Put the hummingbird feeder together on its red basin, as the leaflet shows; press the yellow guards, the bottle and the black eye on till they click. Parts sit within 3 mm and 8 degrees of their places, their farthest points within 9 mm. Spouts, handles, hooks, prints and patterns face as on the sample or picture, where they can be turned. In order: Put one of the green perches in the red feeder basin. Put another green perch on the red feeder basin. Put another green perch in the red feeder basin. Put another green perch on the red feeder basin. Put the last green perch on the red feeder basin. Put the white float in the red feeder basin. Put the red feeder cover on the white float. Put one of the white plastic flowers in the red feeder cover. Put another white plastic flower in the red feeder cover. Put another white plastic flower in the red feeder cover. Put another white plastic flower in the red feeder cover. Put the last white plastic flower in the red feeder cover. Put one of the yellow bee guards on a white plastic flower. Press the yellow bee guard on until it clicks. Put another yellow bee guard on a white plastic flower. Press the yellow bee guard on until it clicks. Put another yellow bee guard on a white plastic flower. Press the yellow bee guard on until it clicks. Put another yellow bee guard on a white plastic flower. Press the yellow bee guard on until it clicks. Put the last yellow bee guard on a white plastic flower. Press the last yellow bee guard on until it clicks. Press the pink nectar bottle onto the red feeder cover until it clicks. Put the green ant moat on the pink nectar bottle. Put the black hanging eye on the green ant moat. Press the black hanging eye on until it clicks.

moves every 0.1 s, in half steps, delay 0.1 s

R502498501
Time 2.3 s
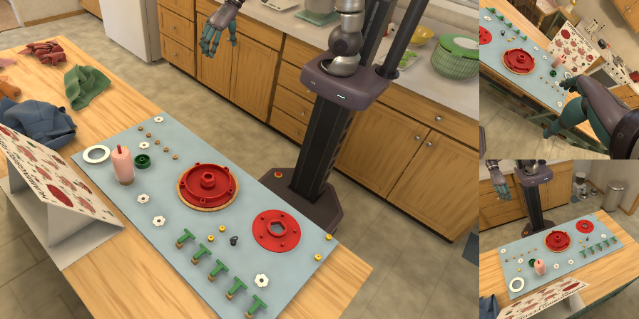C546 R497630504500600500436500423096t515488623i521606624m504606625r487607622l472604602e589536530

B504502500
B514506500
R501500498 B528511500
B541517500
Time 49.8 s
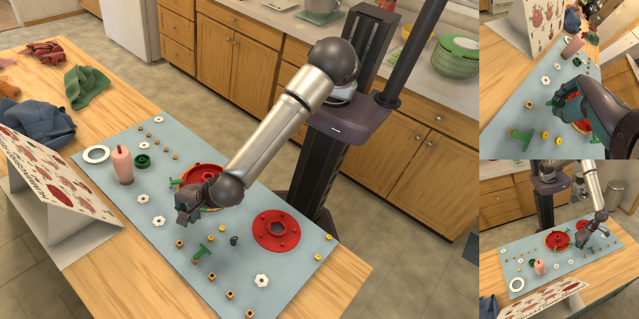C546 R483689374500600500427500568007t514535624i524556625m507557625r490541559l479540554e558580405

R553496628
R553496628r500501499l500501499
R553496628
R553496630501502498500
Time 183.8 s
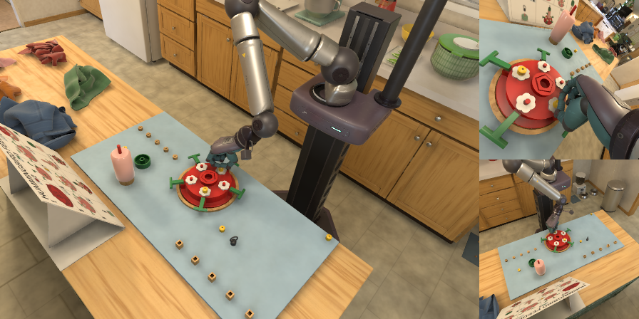C546 R502698429498600500403499523000t517543600i520554602m506543569r490540561l479539555e510588488

R508522500t502509497i501489497m500500497l500500498
R506514502t503508498m500500497r500501497l500500498
R506504502i502490498m500500497l500501498
R504496501t502507498
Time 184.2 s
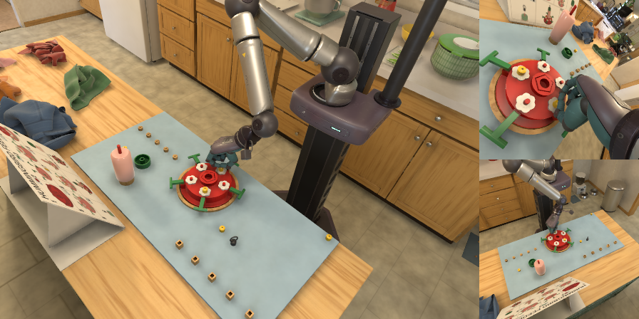C546 R502698430499600500403499524000t517543601i521554603m506544566r491540559l479539553e510588488

R504486501t502507498i501492498m500501498r499501499
R508468500t502503500i501495499m500500502r499500501l500500501
R514452495500496500500t501495502i499504501m500500507r500499504l500499503
R542452476500484500500t499485502i496514502m500498508r500499508l500499507e514468493
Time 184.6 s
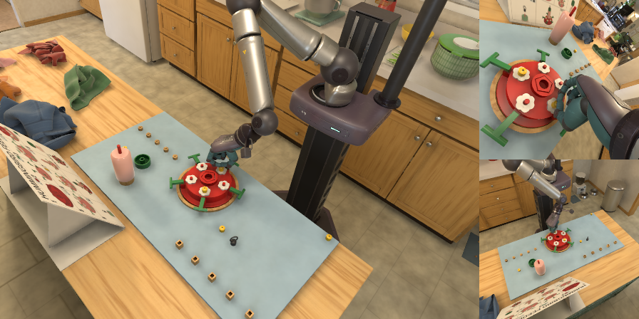C546 R503695429500600500403500523000t518542603i521553606m507544565r490541558l479540552e511586488

R572468455500472500500i497515502m500499507e504484470
R599488437500462500500t499488502m500500505e491504442
R612504430500458500500r500500502e482518419
R616512427500456500500l500500501e480528404
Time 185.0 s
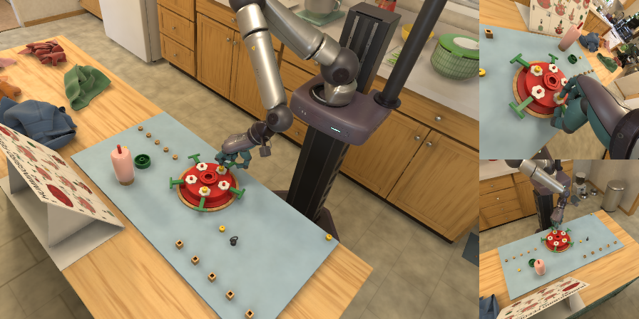C546 R514690422500600500400500508013t517527606i517567608m507543573r490540565l478539559e512582485

R618514428500456500500r500500501e482534394
R618516428500456500500
R618514428500456500500
R618516428500456500500
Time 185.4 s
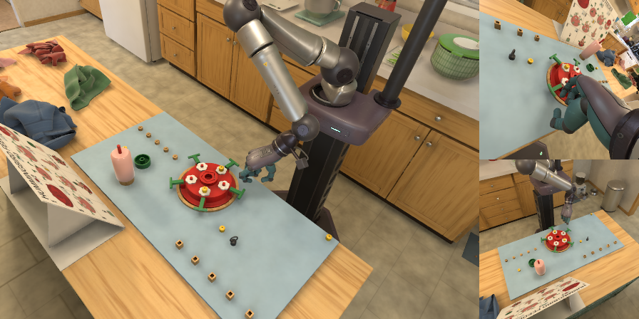C546 R533692410500600500401500483015t517526606i517568608m507543574r490540566l478539560e510587468

R616514427498456499500e513540379
R616516427498454499500e521542381
R616514427499454498500e530542388
R618516428501456498500e538536386
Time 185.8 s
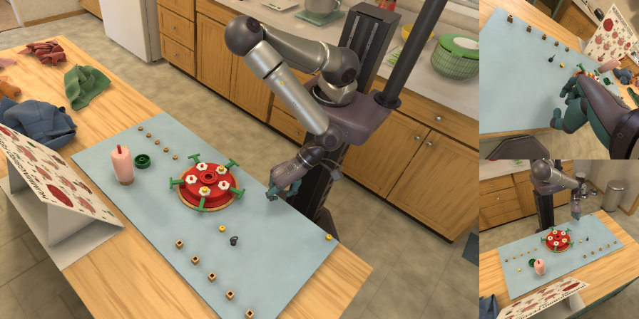C546 R552695398499600500409500459015t517526606i517568608m507543574r490540566l478539560e511593448

R618514428500456500500e548534389
R616514427500456500500e555532394
R614516429500456500500e557532403
R606526435498460499500
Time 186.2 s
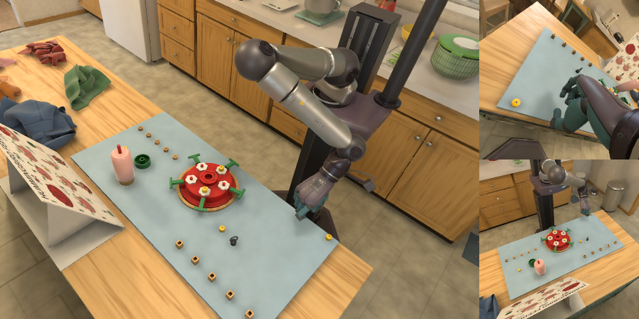C546 R571697385499600500422500438015t517526606i517568608m507543574r490540566l478539560e519598429

R591536443498464499500
R564542463498476499500
R534540480501486498500
R512528495
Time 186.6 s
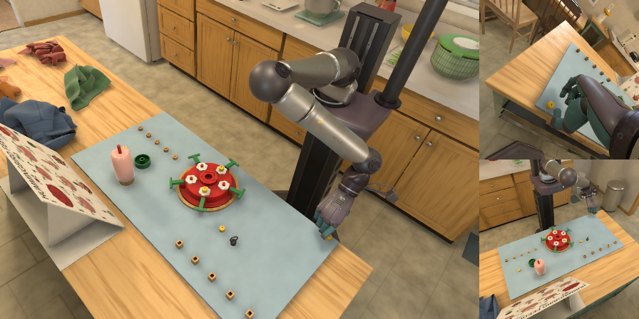C546 R585703376499600500435500424015t517526606i517568608m507543574r490540566l478539560e528604416

hold
hold
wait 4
R497498503
hold
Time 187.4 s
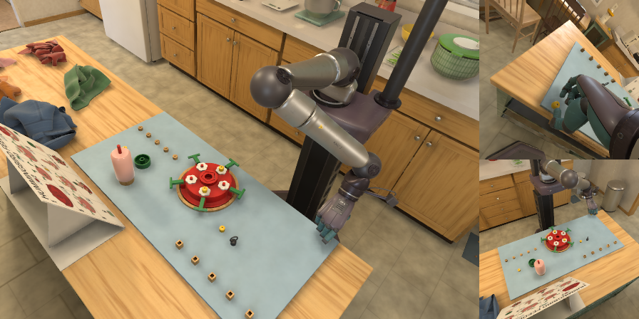C546 R586706376500600501436501423015t517526606i517568608m507543574r490540566l478539560e529607414

hold
hold
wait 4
R499512504
R499524504
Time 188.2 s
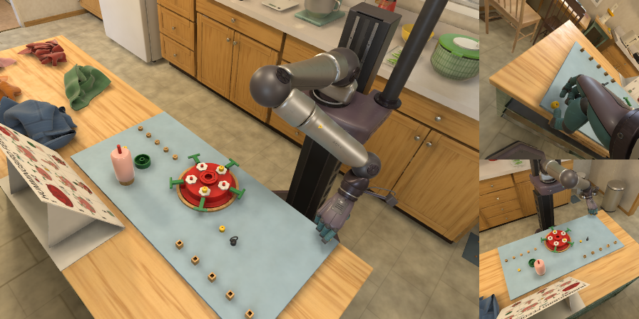C546 R586706376500600501436500423015t517526606i517568608m507543574r490540566l478539560e528607414

R499530504
R499526502
R499516502
hold
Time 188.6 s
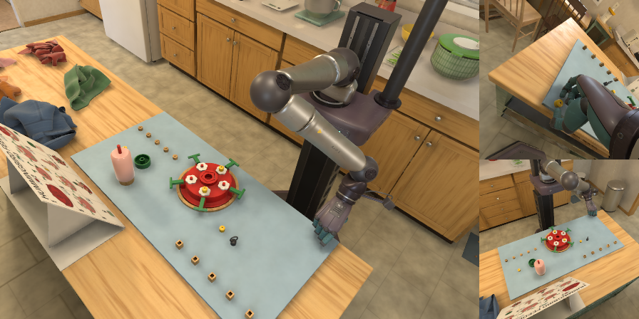C546 R585710376500600501436501423015t517526606i517568608m507543574r490540566l478539560e529609413

hold
Rt501505500i501495500
hold
Ri501495500
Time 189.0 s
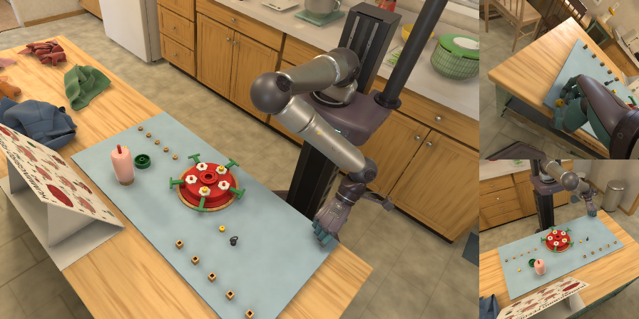C546 R585711376500600500436500423012t517528606i518566608m507543574r490540566l478539560e529610413

Ri500495500
Rt500501500i500495500
Rt500501500i500495500
Rt500499499i500499499
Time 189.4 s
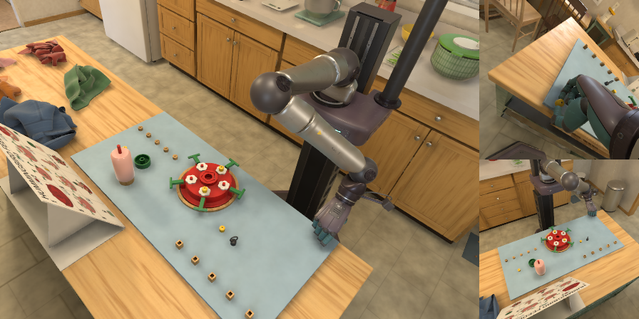C546 R585711376500600501436500423006t518531607i518560608m507543574r490540566l478539560e529610413

Rt500502498i500498498m500500498r500500499l501500499
Rt501505497i501496497m500500497r500500497l501500497
Rm500500497
R499496502t500505499i501494498m500500497r500500497
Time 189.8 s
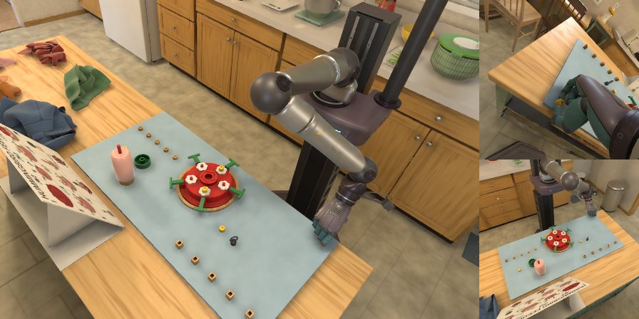C546 R585711376500600501436500423005t518532605i518560607m507543572r490540564l479539558e529610413

R499480504m500500497r500500497l501501497e496494507
R492460506i501493497m500500497
R464446519t500505498m500500497r500500497
R429444533m500500497r500500497l500500498
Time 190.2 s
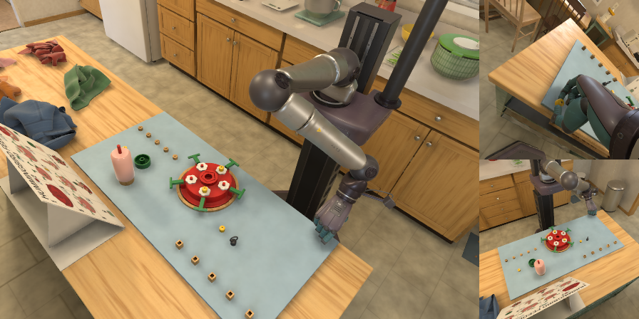C546 R585708376500600501436500423004t518533606i518560608m507543569r490540561l479540555e528609414

R400454550500502500500
R383466558m500500497r500501497l500500498
R376474560500504500500e437440638
R374478562
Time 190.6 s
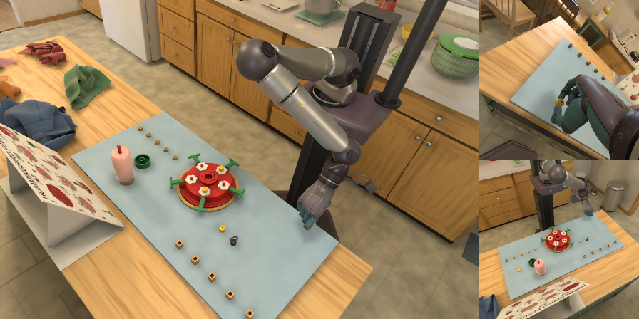C546 R569700384500600500435500424004t518533606i518560608m507543565r491540558l479540553e519598428

R372478561m500501498r499501499l500501499
R372478561499502502500
R372478561
R374476562500502500500m500501499r500502499l500501499
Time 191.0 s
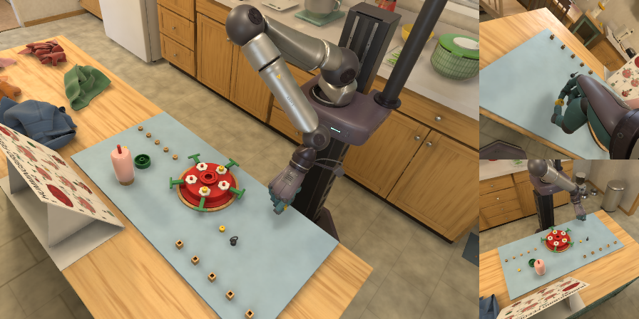C546 R548697393500600500434500425004t518533606i518560608m507544563r490541557l478541551e512588453

R374478562500504500500
R374478562
R375478560
R375478560e540450591
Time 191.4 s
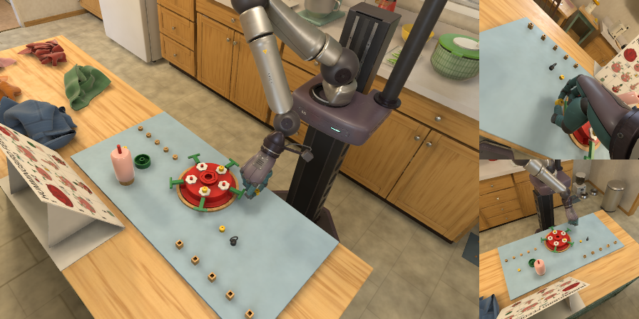C546 R530694402500600500433500426005t518533606i518560608m507545562r490543556l478542551e514578475

R381488558500502500500e533466571
R394502550e519486555
R426520536e497514536
R459530520e484532523
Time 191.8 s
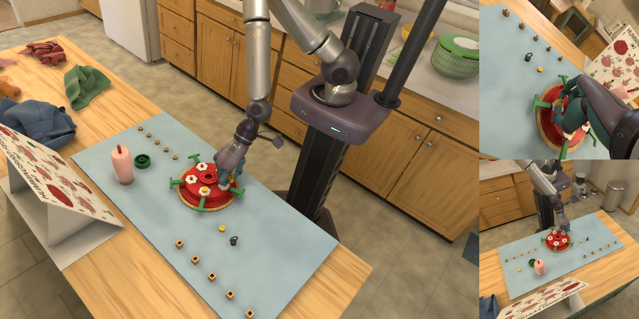C546 R508692412500600500432500427005t518533606i518560608m507545562r490543556l478542551e519572488

R485526509e481530509
Re489520503
hold
hold
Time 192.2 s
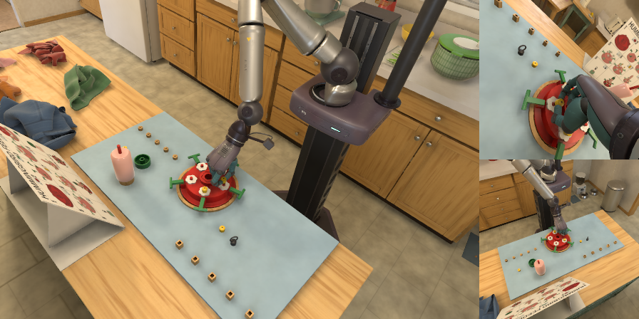C546 R505696413500600500432500427005t518533606i518560608m507545562r490543556l478542551e517576491

hold
hold
hold
R504498499
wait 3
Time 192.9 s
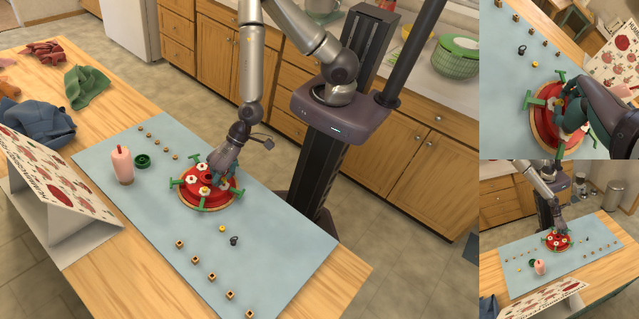C546 R505696413500600500432500427005t518533606i518560608m507545562r490543556l478542551e517576491

Rt499504498i501492496
hold
hold
hold
hold
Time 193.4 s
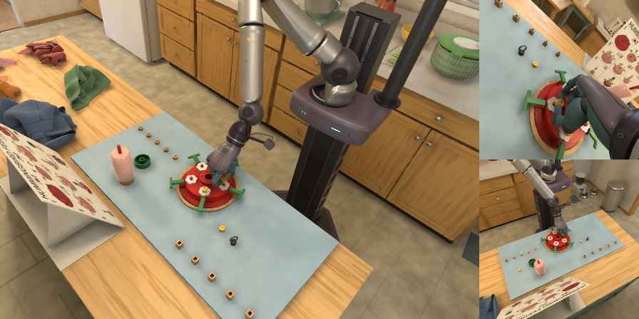C546 R505696413500600500432500427005t518533606i518560608m507545562r490543556l478542551e517576491

hold
R504500501499502502500
R504502501498502506500
R504502501498500508500
R502502501497500510500
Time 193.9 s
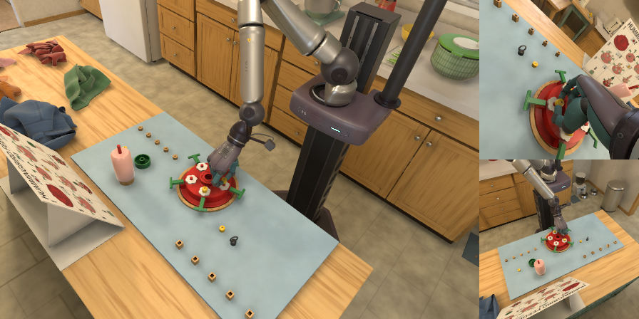C546 R505696413499600500431499427005t518533606i518560608m507545562r490543556l478542551e516577491

R504504501498500508500
R504508501498500506500
R502512501
R502514501
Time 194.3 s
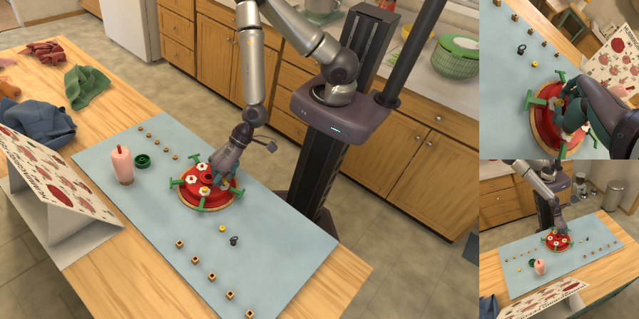C546 R505697413494600499432495427005t518533606i518560608m507545562r490543556l478542551e515580493

R500512500
R502508501
hold
hold
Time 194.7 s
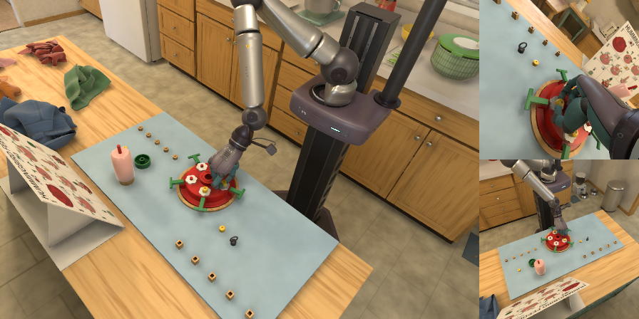C546 R505699413494600499432495427005t518533606i518560608m507545562r490543556l478542551e513583493

R503500503t500507497i502489494m500500501r500500501l500500501
Rt501509496i503488493
Rt500503499i501496498
R503498503t500499500i500501500m500500499r500500499l500500499
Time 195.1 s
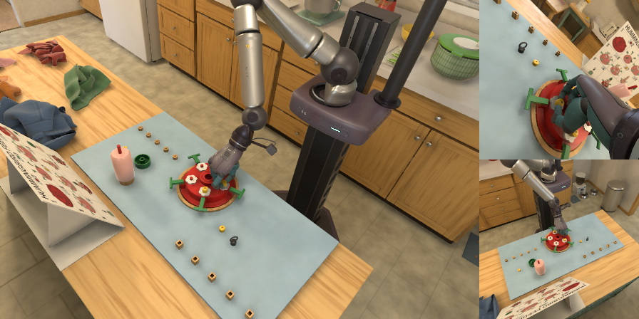C546 R505699413494600499432495427005t518533606i519560608m507545563r490543557l478542551e513583494

Rt500496500i498503500m500500499
Rt500494501i499505500
Ri499504500
Rt500499500i499504500m500499502r500499502l501500501
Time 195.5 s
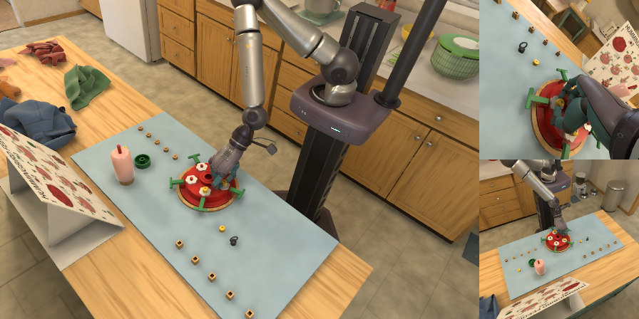C546 R505699413494600499432495427011t517528607i518564608m507545562r490543556l478542550e513583494

Rm500499507r500497503l501497503
Rm500499509r500498506l500499504
R501492502501500498500m500499507r500499504l501498506
R501484502502500494500i500499499m500500505r500500503l501499505
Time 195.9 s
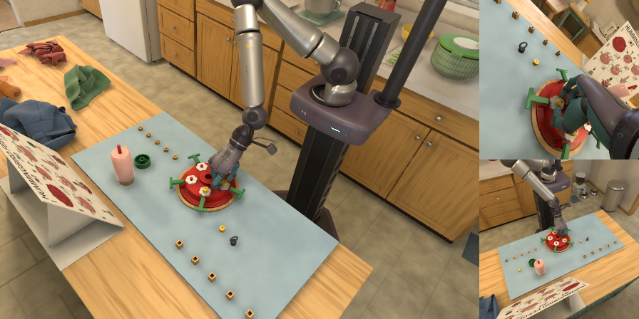C546 R505699413494600499432495427012t518528606i517567608m507544570r490540560l478540554e513583494

R499476502503500490500m500500503r500500502l501499504
R500476500503500490500r500500502
R502482501r500500502l500500502
R502490501r500500502
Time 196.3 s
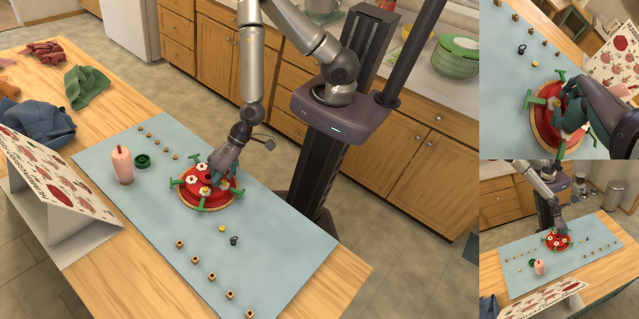C546 R505696413499600500432499427012t518528606i517566607m507543573r490540563l479539558e516578492

Rm499500501r500500502
Rt500505500i501495500r500500502
hold
hold
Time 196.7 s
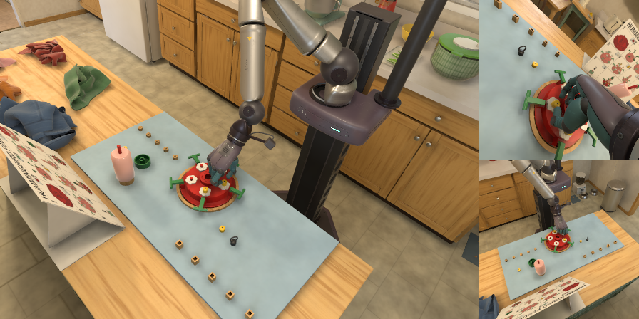C546 R505695413500600500432500427008t518530606i518564608m506543574r490540565l479539560e517576492

Ri500495500
Rt500501500
Rt500501500
Rt500502500i500498500
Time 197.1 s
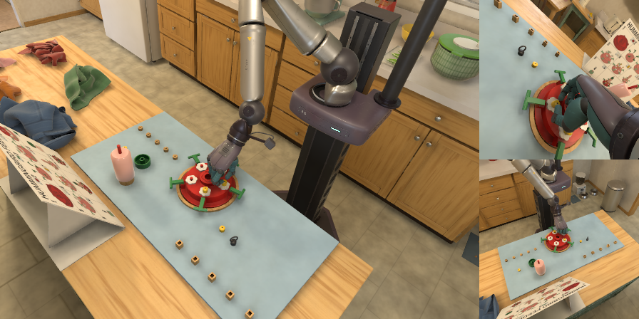C546 R505695413500600500432500427002t518534606i518559608m506543574r490540566l479539560e517576492

Rt500499500i500499500
Rt500504497i501494497m500500499r500500499l500500499
Rt500502500i500499500m501500500r500500501l501500500
Rt501506497i501494497m500500499r500500499l500500499
Rt500500501i500502501m500500501r500500501l500500501
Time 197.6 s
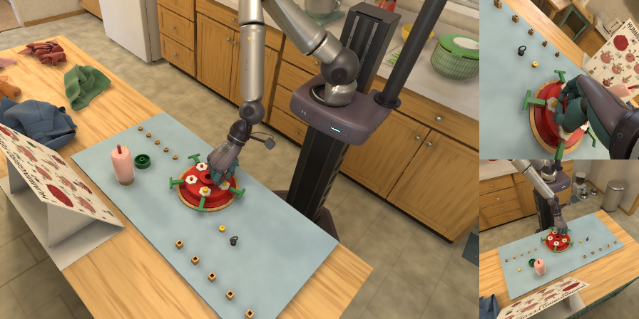C546 R505695413500600500432500427000t518537605i519556607m506543573r490540566l479539559e517576492

hold
R503506503e496504499
R503512503t500499501e492512500
R503520503e487522501
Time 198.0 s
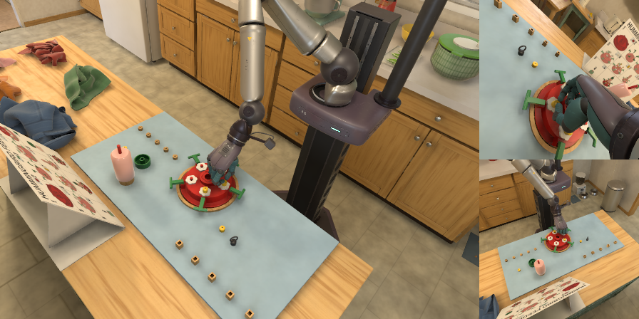C546 R505695413500600500432500427000t518537606i519557607m506543574r490540566l479539560e517576492

R503522503e484526504
R503528503e482532506
R505530503t500503500i500497500m500500498r500500498l500500498e482534506
R505530503501500498500t501508498i501493498m500500497r500500497l501500497e482532504
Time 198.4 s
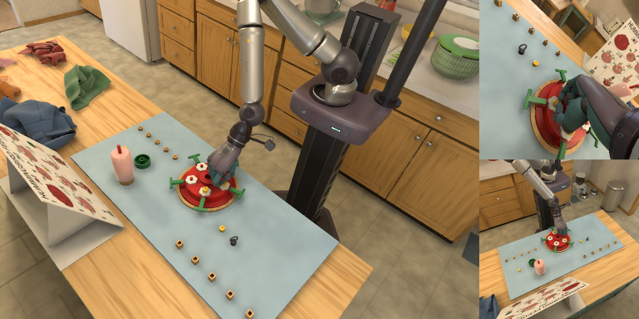C546 R505697414499600500432499427000t517537604i519557605m506543574r490540566l479539560e516578492

Rt502513495i502487496m500500497e485528502
Rt503518492i503483493m500500497r500500497l501501497
Rt503517492i503483492m500500497r500500497
Rt503514494i503485494m500500497l500500498
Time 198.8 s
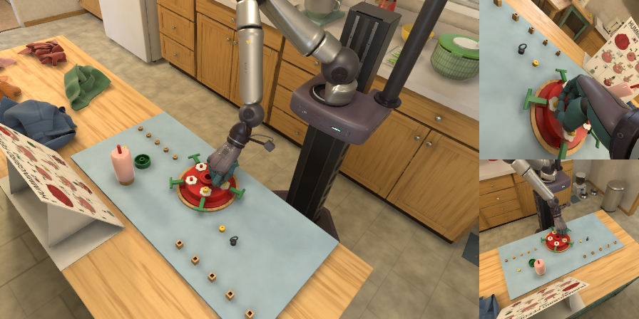C546 R505698413499600499432499427000t517542601i520554602m506543570r490540563l479539556e515579492

Rt503513495i502487496m500500497r500500497l500500498
Rt503511496i502488497m500500497l500500498
Ri502489497m500500497r500500497l500501498
R505520503t502509497i501490498m500500497l500501498
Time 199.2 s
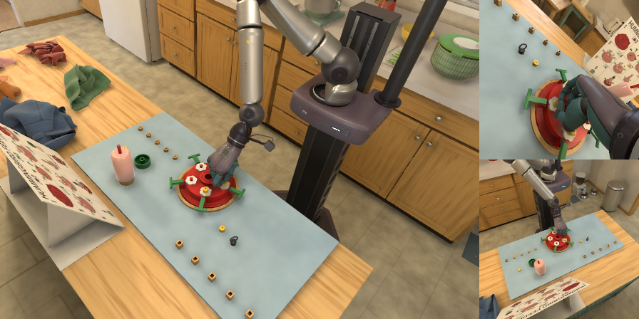C546 R505698413499600499432499427000t517542601i520554602m506543567r491540559l479540554e515579492

R503510503r500501498l500501498
R504502501t502508498i501491499m500501498
R504494501t501507498i499493499l500501499
R505480495t501506498m500501500
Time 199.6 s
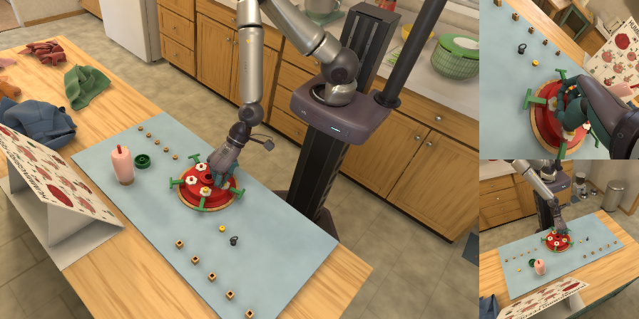C546 R505697414500600500432500427000t518542603i522552604m506544564r491541557l479541552e516578492

R505460489500498500500t501500500i499499500m500500504r499500503l500500502
R502460461500490500500t501487502i498512502m500499506r499501505l500499503
R502484424500480500500t501484503i498515502m500499509r500499507l501498507e502480430
R502514389500470500500t499486504m500500507e479514401
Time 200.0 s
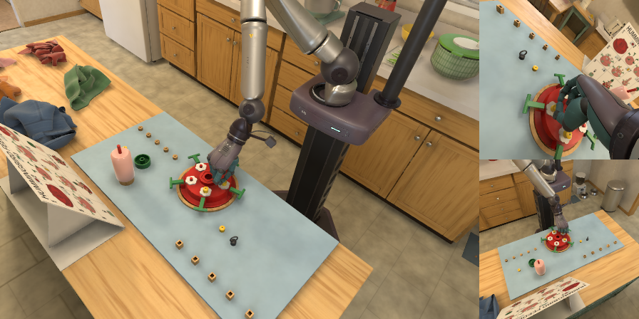C546 R506693412500600500433500426000t518540604i520554605m506544567r490541560l478541553e519573490

R504534369500466500500t499493501r500499504e468536386
R505542365499464502500i499502501l500500502e470546385
R505548371499466502500t500499499m500500501e476552386
R504550398499472502500e479554408
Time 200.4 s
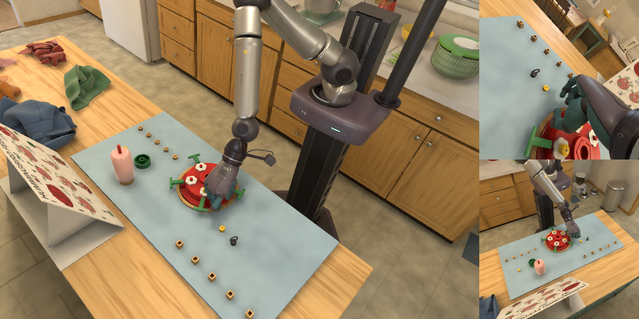C546 R506697390500600500449500414015t517526606i517568608m506544574r490540566l479539559e515576473

R503548435e478554442
R501538471498492499500e479546476
R500524492e485532494
Re494514500
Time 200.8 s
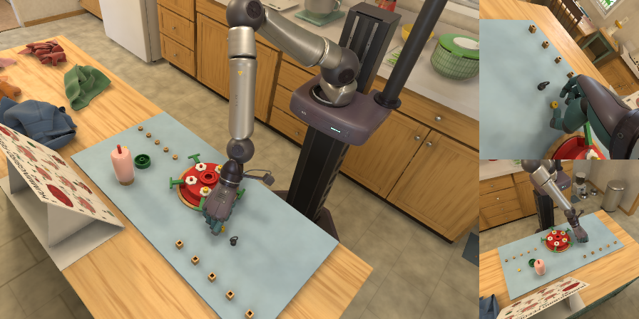C546 R506705378500600500458500409015t517526606i517568608m506543574r490540566l479539560e512584461

hold
hold
hold
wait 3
R502510501
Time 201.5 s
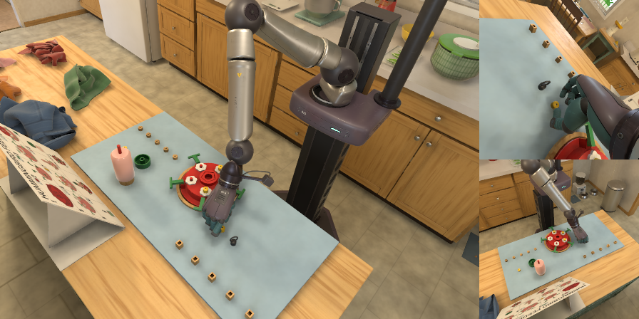C546 R506706378500600500458500409015t517526606i517568608m506543574r490540566l479539560e511586461

R502522501
R502530501
R501526502
R501516502
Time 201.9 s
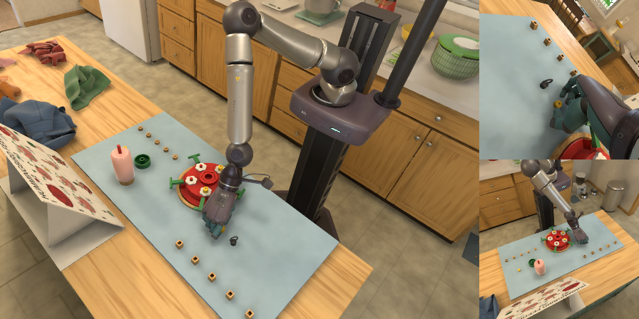C546 R506709378500600500458500409015t517526606i517568608m506543574r490540566l479539560e510589461

hold
hold
Rt501505500i501495500
hold
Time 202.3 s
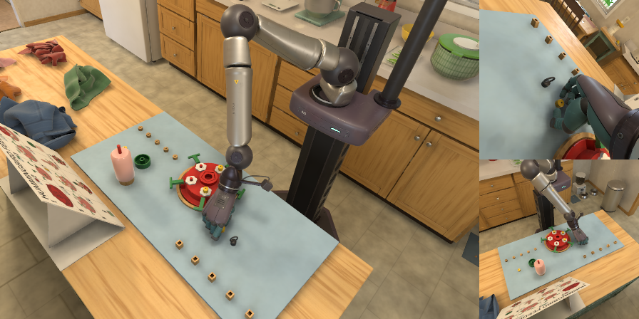C546 R506711378500600500458500409015t517526606i517568608m506543574r490540566l479539560e509591461

Ri501495500
Rt500502500i501495500
Ri500495500
Rt499501500i500495500
